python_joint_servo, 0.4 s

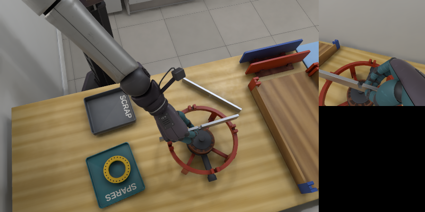R joints 41 66 38 94 -16 -11 14, 667 -28 148, 22 53 -82, 94 -35 2, 2, tips 15 39 124, 24 56 125, 6 56 125, -10 43 56, -22 42 51. Torso joints 870. Camera 783 -243 807, -33 25 -91, 61 79 0
arm.servo_j([0.722, 1.149, 0.661, 1.642, -0.279, -0.193, 0.237])
arm.gripper.move(0.002)
arm.move_thumb(0.015, 0.039, 0.124)
arm.move_index(0.024, 0.056, 0.125)
arm.move_middle(0.006, 0.056, 0.125)
arm.move_ring(-0.010, 0.043, 0.056)
arm.move_little(-0.022, 0.042, 0.051)
torso.move(0.870)

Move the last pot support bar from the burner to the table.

arm.servo_j([1.039, 1.158, 0.803, 1.871, -0.493, -0.146, 0.136])
arm.gripper.move(0.000)
arm.move_thumb(0.018, 0.062, 0.113)
arm.move_index(0.021, 0.044, 0.120)
arm.move_middle(0.005, 0.044, 0.119)
arm.move_ring(-0.010, 0.042, 0.056)
arm.move_little(-0.021, 0.042, 0.051)
